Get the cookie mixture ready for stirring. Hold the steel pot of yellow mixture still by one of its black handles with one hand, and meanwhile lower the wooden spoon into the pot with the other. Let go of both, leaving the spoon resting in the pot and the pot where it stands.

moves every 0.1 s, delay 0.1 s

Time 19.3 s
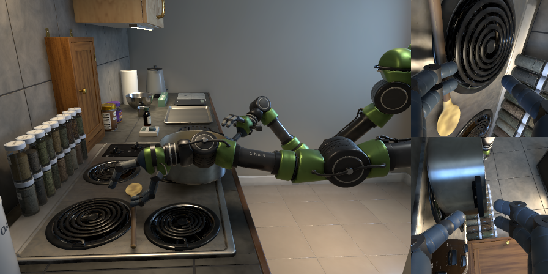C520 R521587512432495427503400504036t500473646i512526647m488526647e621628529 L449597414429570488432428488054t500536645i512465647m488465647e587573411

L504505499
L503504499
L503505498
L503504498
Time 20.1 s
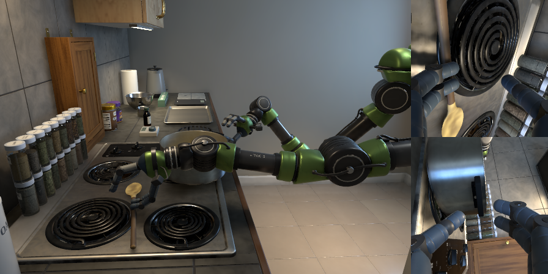C520 R522586512432495427503400504036t500473646i512526647m488526647e621628529 L449599414429569488432428488052t500536645i512467646m488467646e587572411

Lm500496500
hold
Li500497501
L504500498m500497500
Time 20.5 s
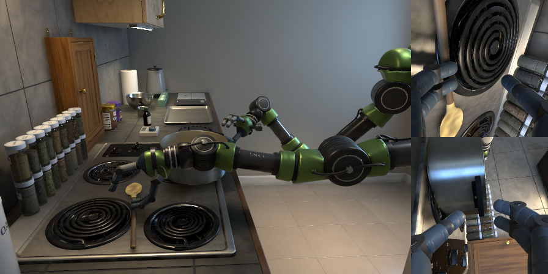C520 R521587512432495427503400504036t500473646i512526647m488526647e621628529 L449599414429570488431428488054t500536645i512465646m488465646e587572411

L504502496
L505503493
L506504488m500497501
L508504482
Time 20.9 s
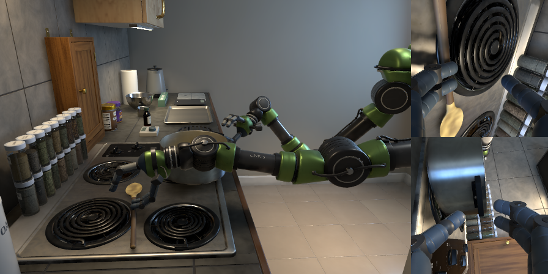C520 R522587512432495427503400504036t500473646i512526647m488526647e621628529 L449599414429569488432428488054t500536645i512465647m488465646e587573411

L509504475
L510504469i500495500
L511505464
L511505463i500494501m500495501
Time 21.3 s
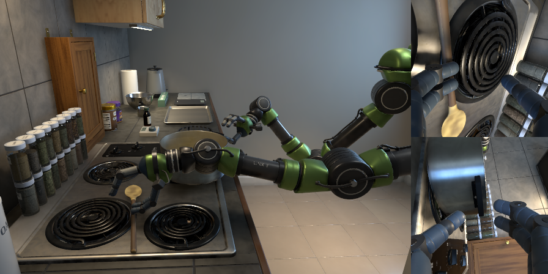C520 R522587512432495427503400504036t500473646i512526647m488526647e621628529 L451599408429570488432428488053t500536645i512467646m488466646e589580408

L511505464i500494501
L509505468i500493501m500494501
L507505475m500493501
L505502482i500499500m500495500
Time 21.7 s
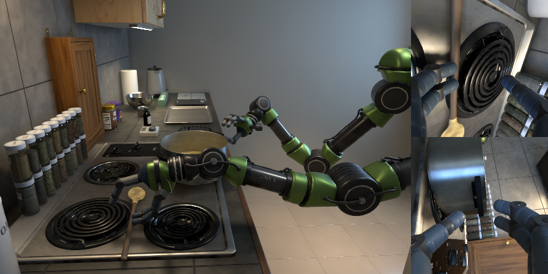C520 R522587512432495427503400504036t500473646i512526647m488526647e621628529 L454600397429570488431428488055t500536645i512463647m488465647e591588402

Li500503499m500501499
L504494496m500503499
L503486498i500503500m500503500
L502479499
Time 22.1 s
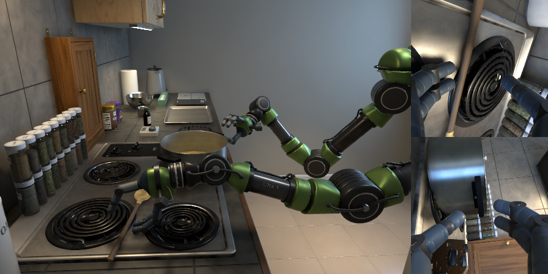C520 R521587511432495427503400504036t500473646i512526647m488526647e621628529 L455601393429570488431428488057t500536645i512462647m488462647e592590400

L501481499
Lm500501500
hold
hold
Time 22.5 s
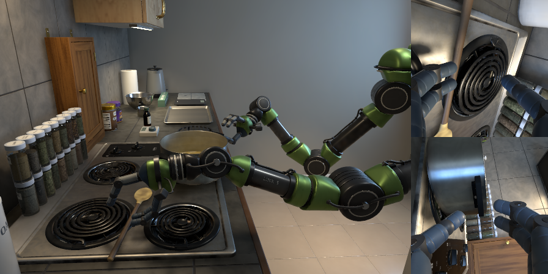C520 R522587512432495427503400504036t500473646i512526647m488526647e621628529 L455596393429570488432428488055t500536645i512464647m488464647e591588400

hold
L503499495501500498500t500494500i500506500m500506500
L505500489501499496500t500488500i500512500m500512500
L509500480502498492500t500488500i500512500m500512500
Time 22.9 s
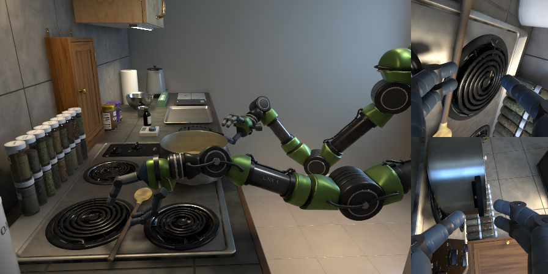C520 R521587512432495427503400504036t500473646i512526647m488526647e621628529 L455595392430570488431429488050t500534645i512467647m488466647e591588400

L512502472503498488500i500508500m500508500
L515502466504497485500t500493498i500506498m500506498
L516504463504497483500t500497500i500503500m500503500
L516505461504497483500t500494499i500506499m500505499
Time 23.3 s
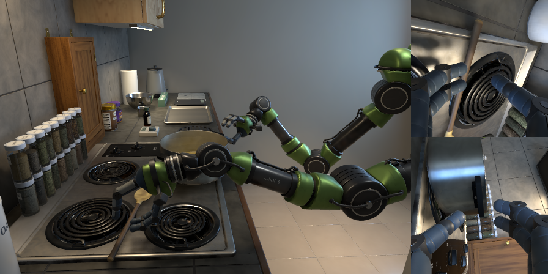C520 R521587512432495427503400504036t500473646i512526647m488526647e621628529 L458597384440579488423439483028t500522645i512477646m488477646e590585397

L516506461504497483500t500486495i500512497m500511497
L516507462504497483500t500499500i500501500m500501500
L516507464503497484500t500504502i500498501m500499501
L513507471503497487500
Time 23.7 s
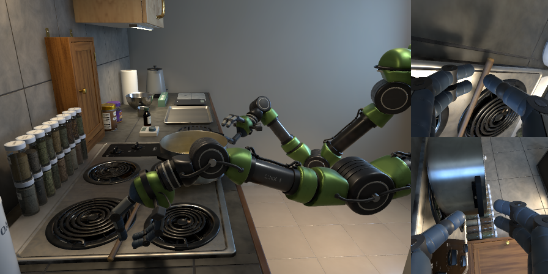C520 R521587512432495427503400504036t500473646i512526647m488526647e621628529 L463599373454588490414453479011t500513642i512485645m488484644e588577390

L510505478502498490500
L507502488
hold
hold
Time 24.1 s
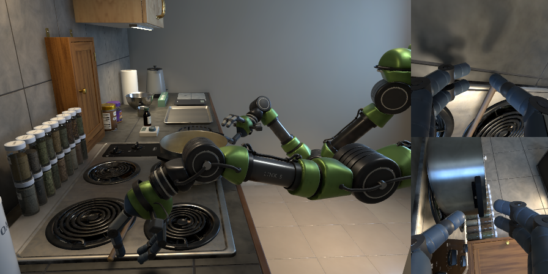C520 R521587511432495427503400504036t500473646i512526647m488526647e621628529 L466601364467594491409466476023t500521646i512480646m488481646e586567386

hold
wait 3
L503499501
hold
hold
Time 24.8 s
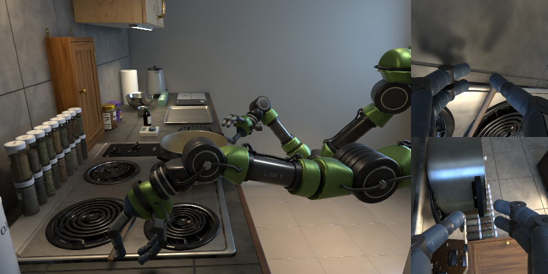C520 R521587512432495427503400504036t500473646i512526647m488526647e621628529 L466601364467594491409466476024t500521646i512480647m488481646e586567386

hold
L500497505500501502500t500504500i500496500m500496500
L496495512499502506500t500512500i500487500m500487500
L488491523498504511500t500515500i500485500m500485500
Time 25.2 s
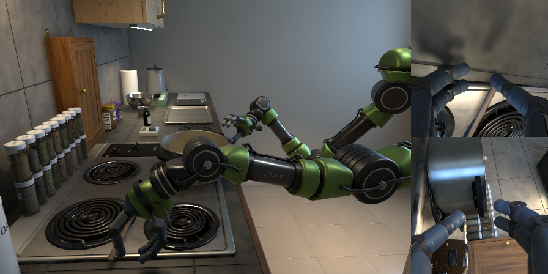C520 R522587511432495427503400504036t500473646i512526647m488526647e621628529 L466601365466594491409465476027t500523646i512479647m488479646e586568386

L480488533497506516500
L474486541497508520500m500493500
L472488545496509522500
L472491546496509523500
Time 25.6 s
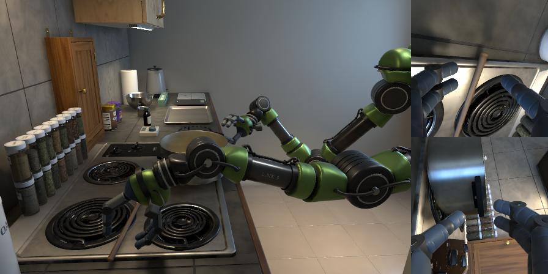C520 R521587512432495427503400504036t500473646i512526647m488526647e621628529 L458597375450586491416449483054t500536646i512465647m488465646e586573390

L473494544497509522500
L478497535497507518500
L485498525498505513500
L493499515
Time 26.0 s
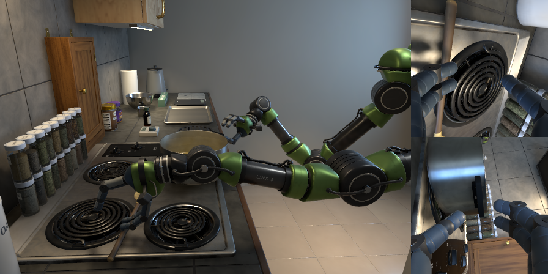C520 R521587512432495427503400504036t500473646i512526647m488526647e621628529 L449596389431572494428431493055t500537646i512465647m488465647e587576396

L498498507500502504500
hold
hold
hold
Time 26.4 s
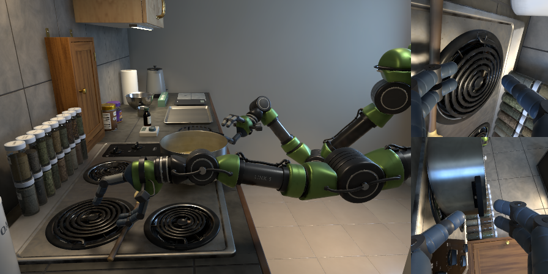C520 R522587512432495427503400504036t500473646i512526647m488526647e621628529 L447595392428569495431428495055t500537646i512465647m488465647e586574397

hold
hold
hold
L503499498
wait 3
L503499499
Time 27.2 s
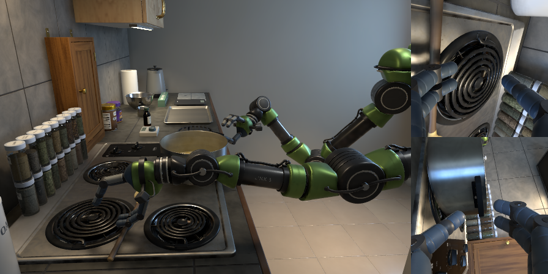C520 R521587512432495427503400504036t500473646i512526647m488526647e621628529 L447595392428569495431428495055t500537646i512465647m488465647e586575397

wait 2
L503500499
L503501499
L503503499
L503504499
L503505499
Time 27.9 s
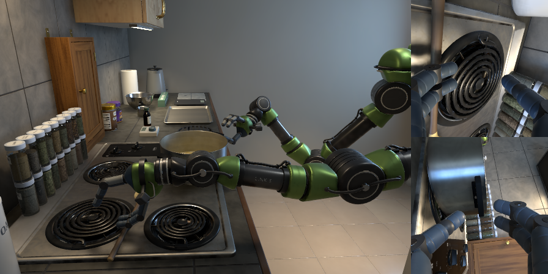C520 R521587512432495427503400504036t500473646i512526647m488526647e621628529 L447596391428569495431428495055t500537646i512465647m488465647e587575397

L503504500
L503504500
L503504500
L503504499
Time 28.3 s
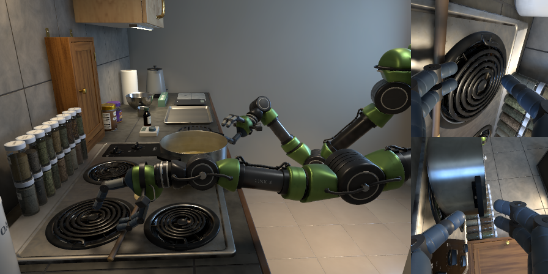C520 R521587512432495427503400504036t500473646i512526647m488526647e621628529 L447598391428569495431428495055t500537646i512465647m488465647e587575397

L503505499
L503505499
L503499499i500499500
hold
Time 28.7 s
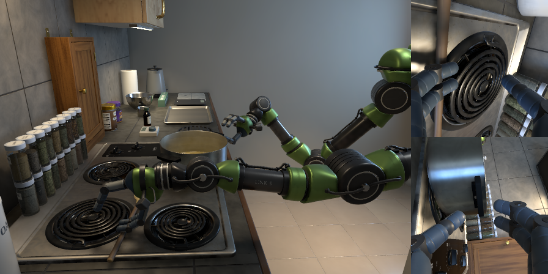C520 R522586512432495427503400504036t500473646i512526647m488526647e621628529 L447599392428569495431427495053t500537646i512466646m488466646e587575397

hold
Li500497500
hold
Lm500498501
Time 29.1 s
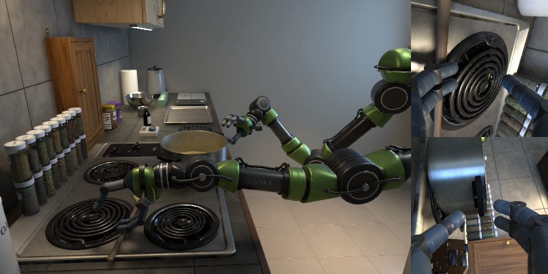C520 R521587512432495427503400504036t500473646i512526647m488526647e621628529 L447599392428569495431428495054t500537646i512465646m488465646e587575397

Li500498501m500499501
L503500498m500499500
L504502498500499500500i500498501
L505502495m500500499
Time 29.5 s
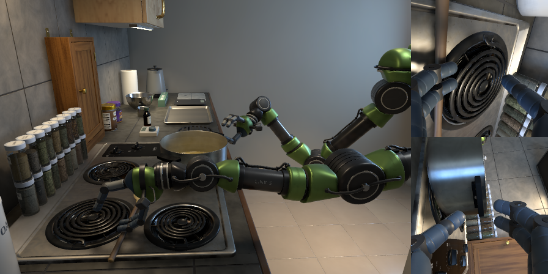C520 R522587512432495427503400504036t500473646i512526647m488526647e621628529 L447599391428569495431428495055t500537646i512465647m488465647e587575397

L508502493500497500500
L510502489500496500500i500497500
L513502486500494500500m500498500
L514502483500493500500i500496500
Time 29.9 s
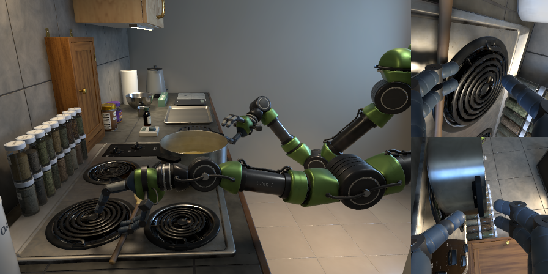C520 R522587512432495427503400504036t500473646i512526647m488526647e621628529 L449599390428569493431428492053t500537646i512466647m488466646e588578397

L515501482500493500500i500495500
L515501483500493501500m500498501
L515501484500493501500
L513501486500494500500
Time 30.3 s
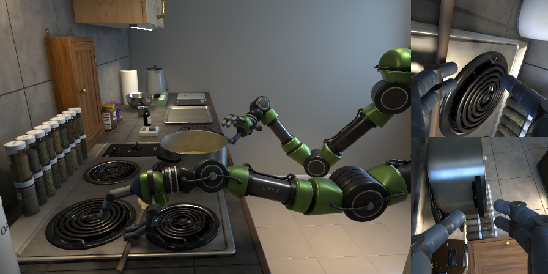C520 R522587512432495427503400504036t500473646i512526647m488526647e621628529 L453600384429569487432428487055t500537646i512465646m488464646e590586396

L510501489500495500500
L507501493
L504501496i500496500
L503495498
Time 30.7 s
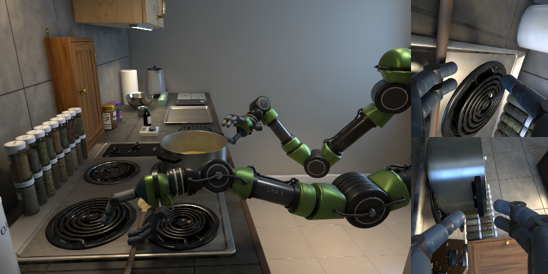C520 R522587512432495427503400504036t500473646i512526647m488526647e621628529 L455600381429569484433428484055t500537646i512465646m488465647e592590396

L502485498
L502481499i500496501
Li500500501m500501500
L502491500i500502500
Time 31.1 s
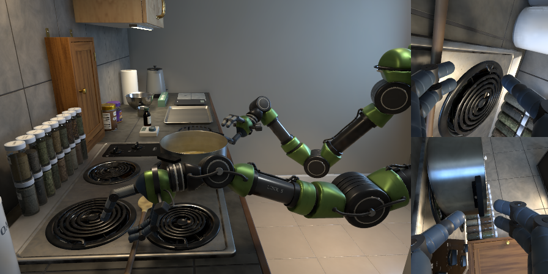C520 R521587512432495427503400504036t500473646i512526647m488526647e621628529 L456597380430569483433428484057t500537646i512462647m488464647e592590396

Li500503500
hold
Li500502500
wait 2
L501498500
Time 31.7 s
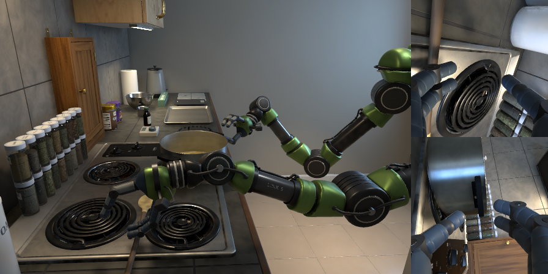C520 R521587512432495427503400504036t500473646i512526647m488526647e621628529 L456595380429569483433427484055t500537646i512464647m488464647e591589396

hold
hold
L501499500
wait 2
Lt500499500i500501500m500501500
L503499497500500498500t500490500i500510500m500510500
L504499494501500496500t500488500i500512500m500513500
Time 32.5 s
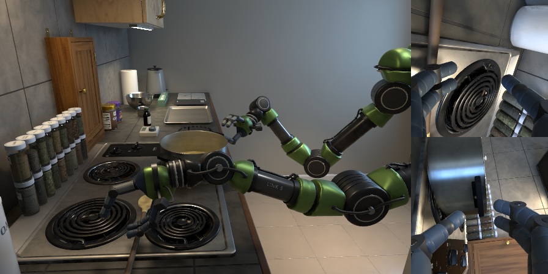C520 R521587512432495427503400504036t500473646i512526647m488526647e621628529 L455595381429569483433427484055t500537646i512464647m488464647e591589396

L507500488502499493500t500487500i500513500m500513500
L510501483503499489500t500496499i500504499m500504499
L512503480504499486500t500487496i500510497m500510497
L513503478504499485500t500496499i500503499m500503499
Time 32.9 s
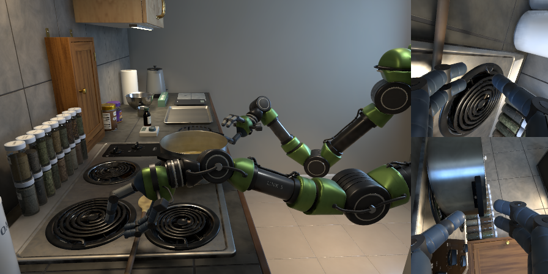C520 R521587512432495427503400504036t500473646i512526647m488526647e621628529 L457595378434574484428432482030t500524646i512477647m488477647e591587394

L513505478504499484500t500488497i500509498m500509498
L513506477504499484500t500503502i500499501m500499501
L513507478504500484500t500497500i500502500m500502500
L512507479504500485500t500506502i500497501m500497501
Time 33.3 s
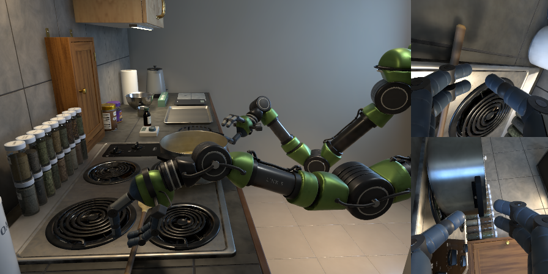C520 R522587512432495427503400504036t500473646i512526647m488526647e621628529 L461597371448585487418447479015t500515643i512483645m488483645e588579390

L510506483503500488500i500498501m500498501
L508505487502499492500
L507503494501499495500
L505501497
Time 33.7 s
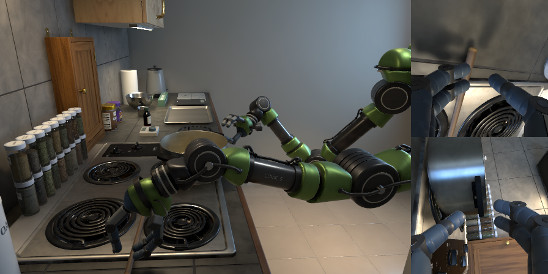C520 R522587511432495427503400504036t500473646i512526647m488526647e621628529 L464600365461592490411460477023t500520645i512480646m488481646e586570386

hold
hold
hold
R494498492 L503507500500501500500
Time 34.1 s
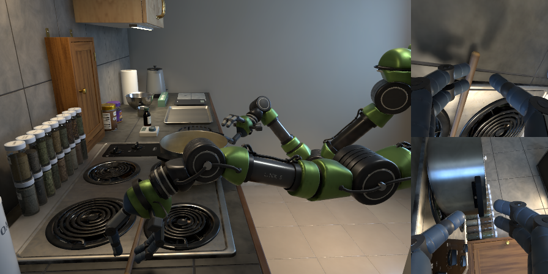C520 R522587512432495427503400504036t500473646i512526647m488526647e621628529 L464600364463592490411462476023t500521645i512480646m488480647e586568386

R486497484 L504515500
R478497476 L503521499
R476497473 L501520499
R479497476 L500515499
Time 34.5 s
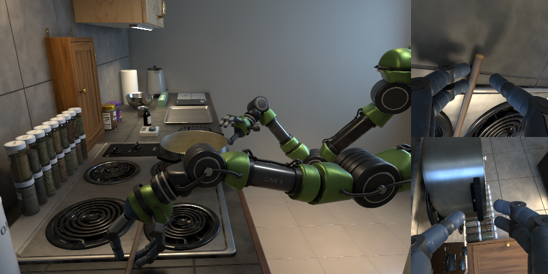C520 R518586508432495426503400504036t500473646i512526647m488526647e619627528 L465604364463592490410462477023t500521645i512480646m488480647e586571386

R485497482 L501509500
R492498490 L502504500
hold
hold
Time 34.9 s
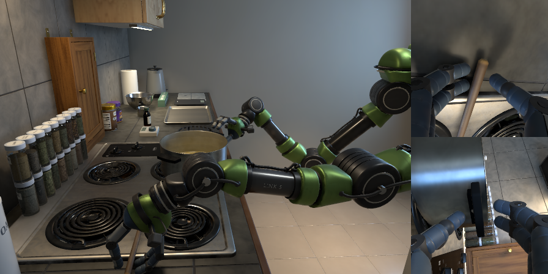C520 R512585501432495427503400504036t500473646i512526647m488526647e615625525 L464608364463592490410462477023t500521645i512480646m488481646e586570386

hold
Lm500499500
Rt500505500i500495500m500495500 Lt500495500i500504500m500504500
hold
Rt500505500i500495500m500495500
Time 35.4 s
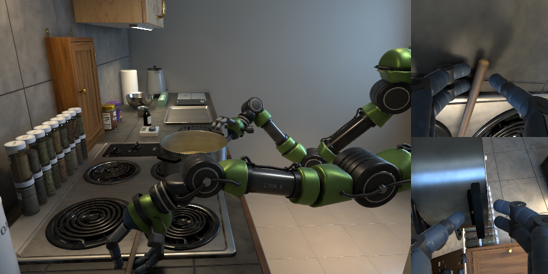C520 R511586501432495427503400504034t500474646i512525647m488525647e615625525 L464608364463593490410462477022t500520645i512481646m488481646e586570386

Rt500505500i500495500m500495500 Lt500495500i500504500m500504500
Rt500505500i500495500m500495500 Lt500495500m500504500
Rt500505500i500495500m500495500 Lt500500501i500504500
Rt500505500i500495500m500495500 Lt500501500i500504501m500499501
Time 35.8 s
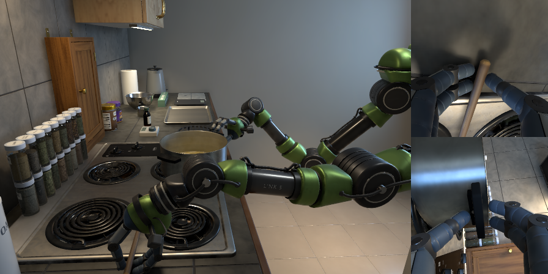C520 R511586501432495427503400504021t500480646i512519647m488519647e615625525 L464609364463593490410462477012t500515646i512486646m488486646e586570386

Rt500505500i500495500m500495500 Li500504500m500498500
Rt500505500i500495500m500495500 Li500504500
Rt500505500i500495500m500495500 Li500505500
Rt500501500i500495500m500495500 Lt500494498i500503499m500503499
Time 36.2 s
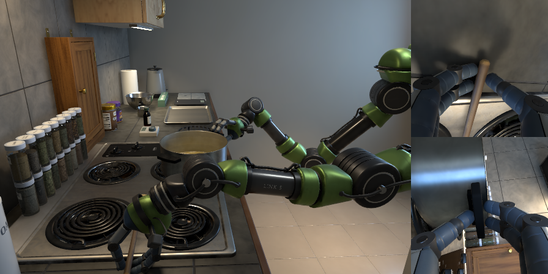C520 R511586501432495427503400504010t500486646i512513647m488513647e615625525 L464609364463593490410462477011t500516646i512490647m488486646e586570386

Rt500501500i500499500m500499500 Lt500484493i500510495m500511496
Rt500511495i500492497m500492497 Lt500474486i500517490m500519492
Rt500522488i500485492m500485492 Lt500473485i500521488m500520491
Rt500529483i500479489m500479489 Lt500475486
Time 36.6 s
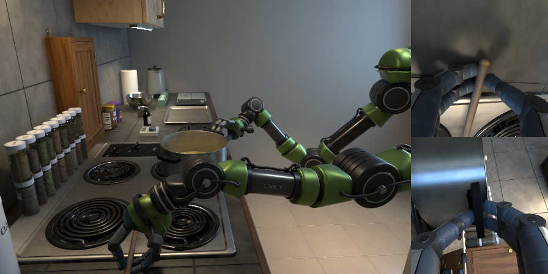C520 R511586501432495427503400504007t500487646i512511647m488511647e615625525 L464609364463593490410462477007t500513644i512491646m488488646e586570386

Rt500527484i500479489m500479489 Lt500476487i500522489
Rt500526485
hold
L503497500
L504495500
L504491500
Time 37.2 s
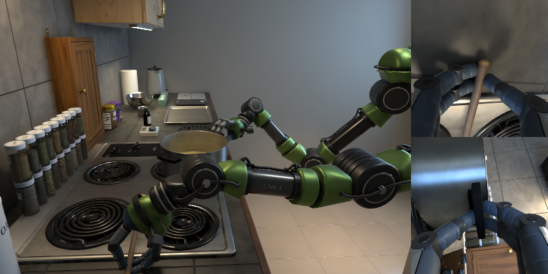C520 R511586501432495427503400504004t500489644i512510646m488510646e615625525 L464609364463593490410462477006t500512644i512491646m488488645e586570386

L505486500
L505481501
L506477501
L506478501
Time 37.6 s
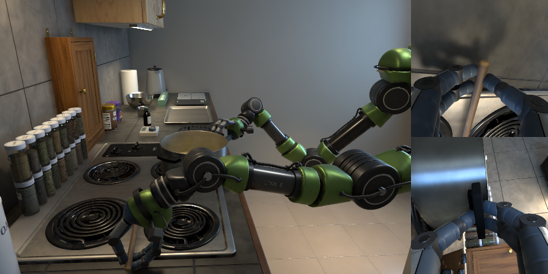C520 R511586501432495427503400504004t500489644i512510646m488510646e615625525 L465604364463592490410462477006t500512644i512491646m488488646e586571386

hold
hold
L503497500
Lt500477488m500520490
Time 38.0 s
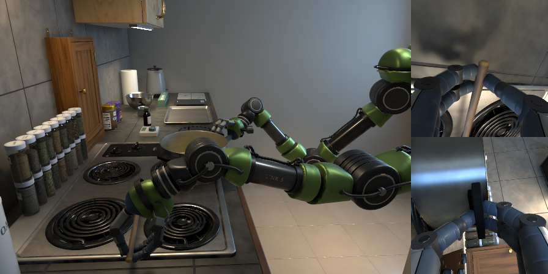C520 R511586501432495427503400504004t500489644i512510646m488510646e615625525 L465600364463593490410462477006t500512644i512491646m488488646e587571386

hold
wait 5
Rt500525486i500479489m500479489 L504492504502499500500
L506484509504498498500
L509469519507496496500
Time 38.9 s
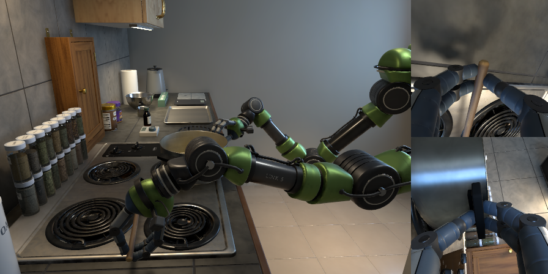C520 R511586501432495427503400504004t500489644i512510646m488510646e615625525 L466599365464593491410462476006t500512644i512491646m488488645e586571386

L512458529508495494500
L516451539508495493500
L519450547506495492500
L522452551503496491500
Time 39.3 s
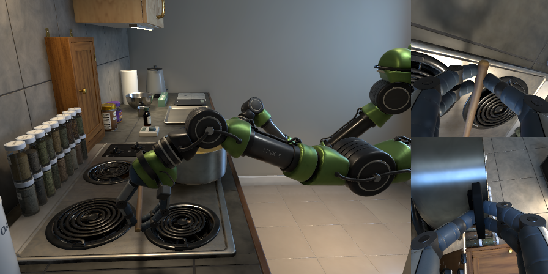C520 R511586501432495427503400504004t500489645i512510646m488510646e615625525 L469587374470595497410470469006t500512644i512491646m488488645e585565389

L524456555501498491500
L527461558497500491500
L529467560495501491500
L531473562491501491500
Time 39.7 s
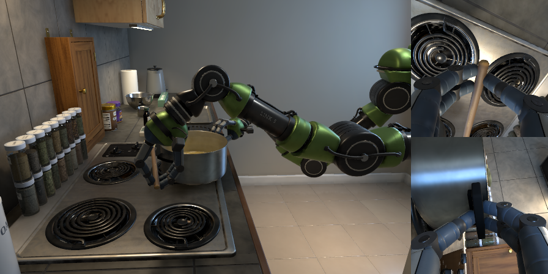C520 R511586501432495427503400504004t500489645i512510646m488510646e615625525 L476573392479598496408479467006t500512644i512491646m488488645e584558398

L533478563489501491500
L535485564486501492500
L536492564484502492500
L536501562482501493500
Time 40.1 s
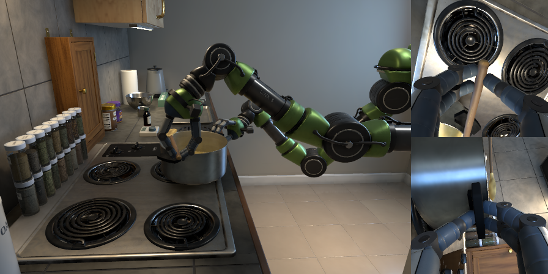C520 R511586501432495427503400504004t500489645i512510646m488510646e615625525 L487567412488598484406484470006t500512644i512491646m488488645e585557412

L535506558481501493500t500478489i500522488m500521490
L532511549481500494500
L528513540483500495500
L522513530486500496500
